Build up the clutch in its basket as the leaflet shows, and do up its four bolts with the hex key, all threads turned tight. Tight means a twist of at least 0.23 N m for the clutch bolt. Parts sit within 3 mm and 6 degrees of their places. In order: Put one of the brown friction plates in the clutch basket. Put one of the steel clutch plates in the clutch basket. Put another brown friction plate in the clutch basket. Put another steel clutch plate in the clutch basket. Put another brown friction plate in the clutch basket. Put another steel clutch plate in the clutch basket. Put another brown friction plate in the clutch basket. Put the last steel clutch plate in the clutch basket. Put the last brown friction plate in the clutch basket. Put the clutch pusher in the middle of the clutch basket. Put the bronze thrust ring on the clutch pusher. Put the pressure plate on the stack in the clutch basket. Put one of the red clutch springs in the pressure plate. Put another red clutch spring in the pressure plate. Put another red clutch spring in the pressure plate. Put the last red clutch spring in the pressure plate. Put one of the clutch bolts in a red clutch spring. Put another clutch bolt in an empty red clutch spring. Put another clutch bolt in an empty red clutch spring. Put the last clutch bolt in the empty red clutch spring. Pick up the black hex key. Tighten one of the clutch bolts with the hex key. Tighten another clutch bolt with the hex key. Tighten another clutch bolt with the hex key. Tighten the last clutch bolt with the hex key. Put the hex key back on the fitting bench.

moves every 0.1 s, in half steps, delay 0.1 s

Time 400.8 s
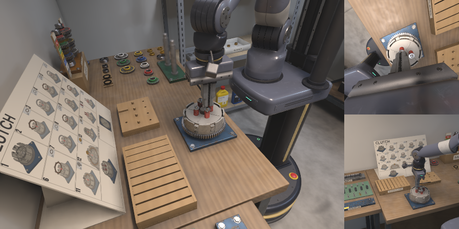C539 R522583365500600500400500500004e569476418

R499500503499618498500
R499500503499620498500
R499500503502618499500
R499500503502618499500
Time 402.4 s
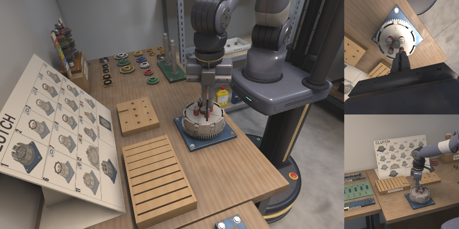C539 R522583366500600500593500464004e569476418

R499500503500524500500
hold
hold
R499482503500460500500
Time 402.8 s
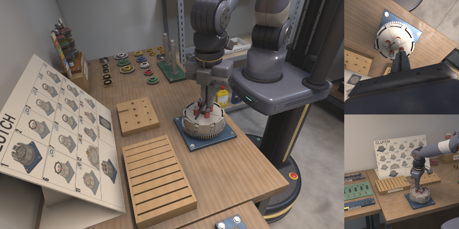C539 R522583366500600500589500454004e569476418

R499466503500418500500
R501472502498396501500
R501490502501386502500
R501500502501380502500
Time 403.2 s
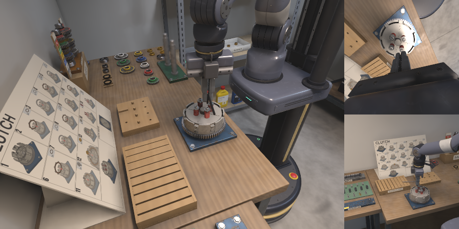C539 R522578366500600500597500524004e570475420

R500502500500380500500
R501502502500380500500
R501502502500380500500
R501500502498380501500
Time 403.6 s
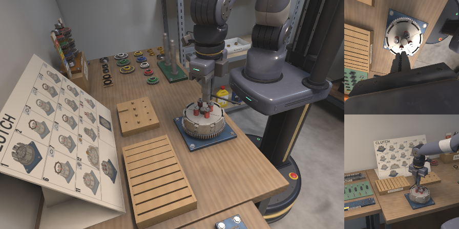C539 R522579365500600500542500591004e570476420

R501500502498380501500
R499500503500380500500
R499502503501380502500
R501502502501380502500
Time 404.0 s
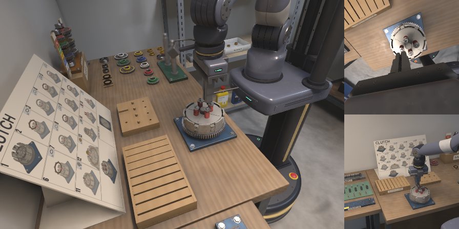C539 R522580365500600500455500589004e570476420

R501500502500380500500
R501500502500380500500
R499502503501380502500
R501502502501380502500
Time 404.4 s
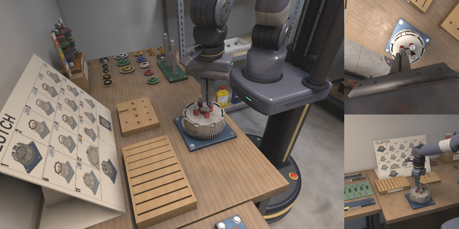C539 R522580365500600500402500521004e570476419

R501500502500380500500
R501500502500380500500
R499500503498380501500
R499502503498380501500
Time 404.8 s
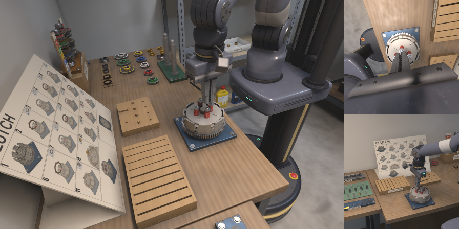C539 R522580365501600500423500436004e569476419

R501502502501380502500
R501504502501380502500
R501506502498388501500
R499510503498430501500
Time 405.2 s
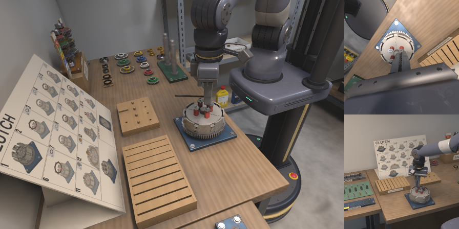C539 R522582365500600500499500400004e569476419

R499510503500474500500
R501506502
hold
hold
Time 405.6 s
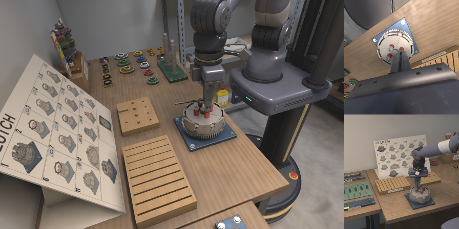C539 R522583365501600500511500401004e569476418

R499500503500548500500
R501500502500598500500
R501500502500618500500
R501500502500616500500
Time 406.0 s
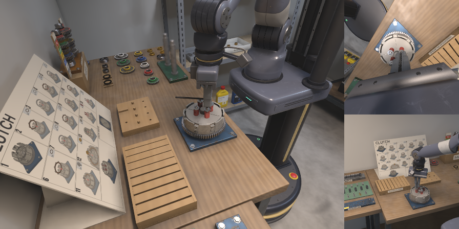C539 R522583365500600500455500411004e569476418

R498500501499618498500
R498502501499620498500
R499500503499620498500
R499500503500618500500
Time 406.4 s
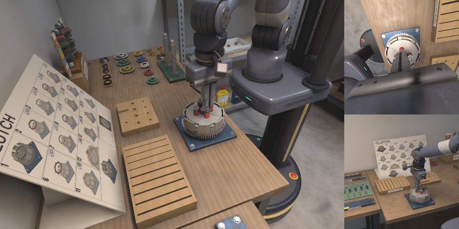C539 R522583365500600500402500478004e568476418

R499500503500618500500
R499500503500618500500
R499500503499620498500
R499500503499618498500
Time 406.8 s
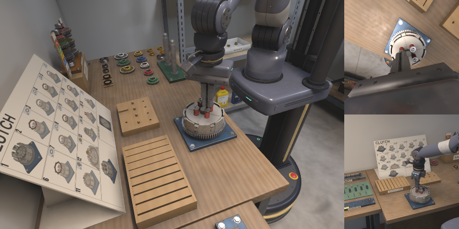C539 R522583365500600500421500562004e569476418

R499500503499618498500
R499500503500618500500
R499500503500618500500
R499500503499618498500
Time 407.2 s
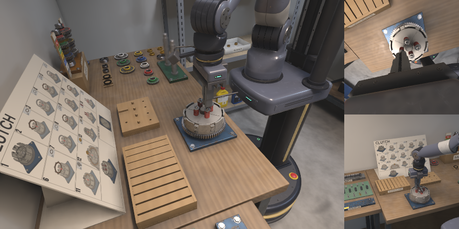C539 R522583365500600500497500600004e568476418

R499500503499618498500
R499500503500620500500
R499500503500618500500
R499500503500620500500
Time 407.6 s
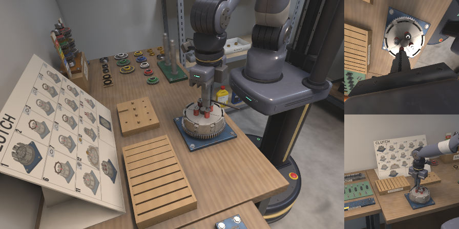C539 R522583365500600500576500565004e568476418

R501500502500618500500
R501500502500618500500
R501500502499618498500
R499500503499610498500
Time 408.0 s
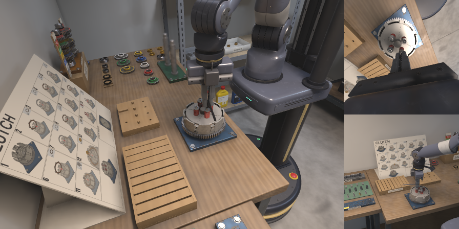C539 R522583366500600500598500482004e568476418

R499500503500568500500
R499500503500526500500
hold
hold
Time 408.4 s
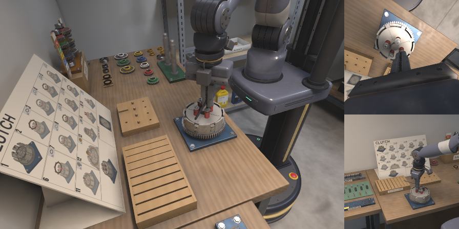C539 R522583366501600499588499453004e568476418

R499482503501458502500
R499466503501418502500
R501472502500396500500
R503490501500386500500
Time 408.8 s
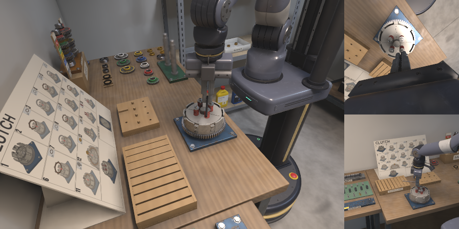C539 R522579366500600500600500501004e570476420

R500500500500380500500
R501502502500380500500
R501502502500380500500
R501502502498380501500
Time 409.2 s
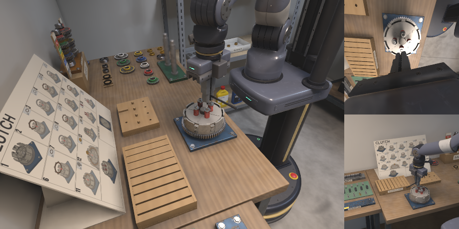C539 R522579365500600500561500579004e570476419

R499500503498380501500
R499500503500380500500
R501502502501380502500
R501502502501378502500
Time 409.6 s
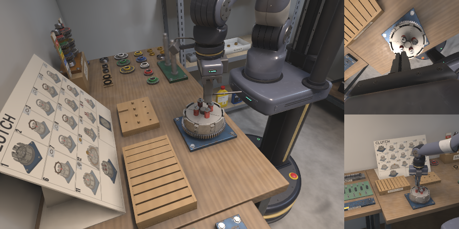C539 R522580365500600500477500597004e570476419

R501500502500378500500
R499500503500380500500
R499500503500380500500
R501500502501380502500
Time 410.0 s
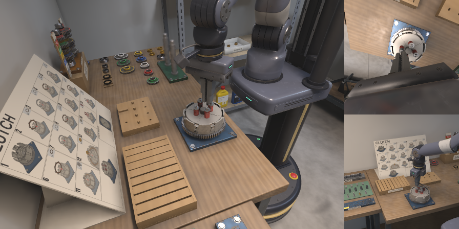C539 R522580365501600500409501542004e569476419

R501502502501380502500
R501502502500380500500
R501502502500380500500
R499500503498382501500
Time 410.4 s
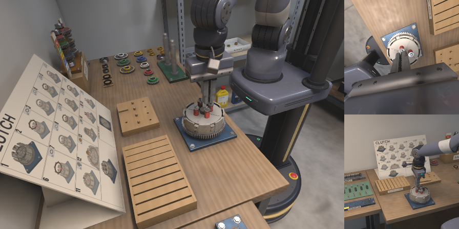C539 R522581365500600500411500455004e569476419

R499500503498380501500
R501500502500378500500
R501504502501378502500
R501506502499388503500
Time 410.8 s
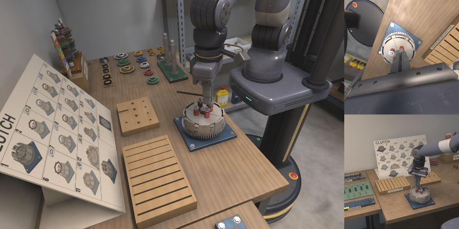C539 R522581365500600500479500402004e569476419

R499510503498430501500
R499510503500474500500
R501508502
hold
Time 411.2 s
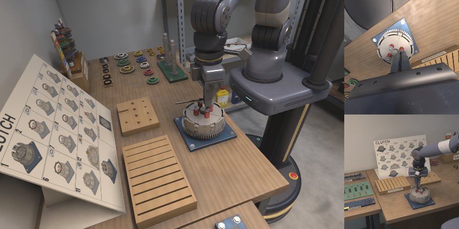C539 R522583365500600500511500401004e569476418

hold
R499500503499550498500
R501500502499598498500
R500500500500616500500
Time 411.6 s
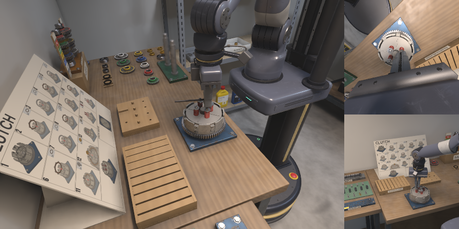C539 R522583365501600500476500403004e568476418

R500500500500618500500
R500500500499620498500
R498500501499620498500
R498500501499618498500
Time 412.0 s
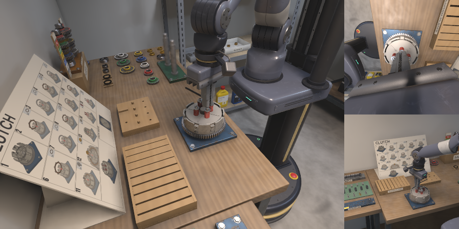C539 R522583365500600500409500458004e568477418

R498500501500616500500
R498500501500616500500
R499500503500618500500
R499500503498620501500
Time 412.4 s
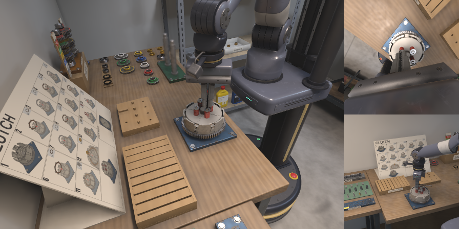C539 R522583365500600500410500543004e568477418

R499500503498618501500
R499500503499620498500
R499500503499618498500
R499500503500618500500
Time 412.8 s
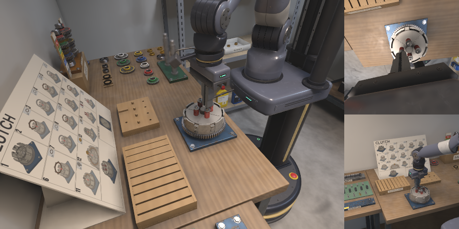C539 R522584365500600500476500597004e568477418

R499500503500618500500
R499500503499620498500
R499500503499618498500
R499500503500618500500
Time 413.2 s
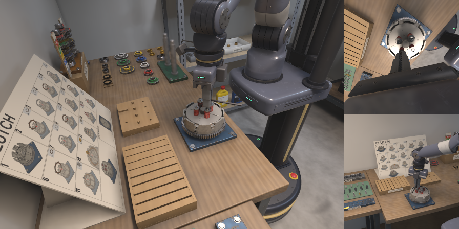C539 R522584365501600499560500580004e568477418

R499500503500618500500
R499500503500618500500
R501500502500620500500
R501500502500620500500
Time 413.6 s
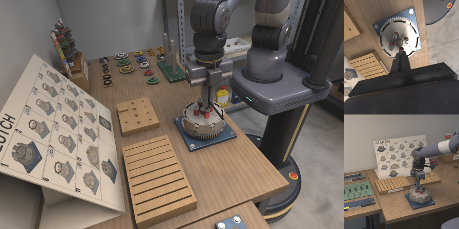C539 R522584366500600500600500504004e568476418

R501500502500610500500
R499500503499568498500
hold
R499500503500504500500
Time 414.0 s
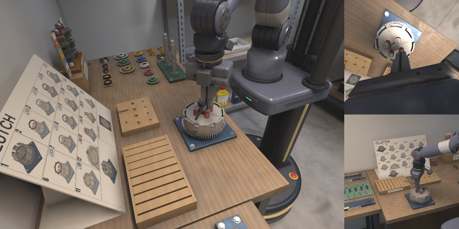C539 R522584366501600499589499454004e568476418

hold
hold
R499482503500460500500
R499466503501418502500
